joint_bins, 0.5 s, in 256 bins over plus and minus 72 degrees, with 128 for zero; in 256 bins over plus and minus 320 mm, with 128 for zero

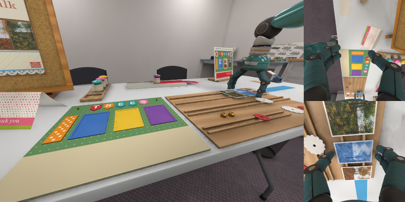R joints 91 93 -81 75 105 -72 1, 514 -547 785, 1 1 -100, 100 1 1, 103, tips 0 -60 146, 12 60 146, -12 60 147. L joints 154 97 -99 118 -60 100 52, 399 294 1045, 1 0 -100, 100 0 1, 67, tips 0 43 146, 12 -41 146, -12 -41 146. Torso joints 372. Base. Head -14 24. Camera 183 -23 929, 89 -23 -41, -25 -97 0

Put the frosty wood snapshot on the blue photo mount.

127 127 128 128 128 128 128 208 128 128 128 128 128 128 128 128 128 128 128 128 128 128 128 128 137 128 128 128 128 128 128 128 128 128 128 128 128 128 128 128
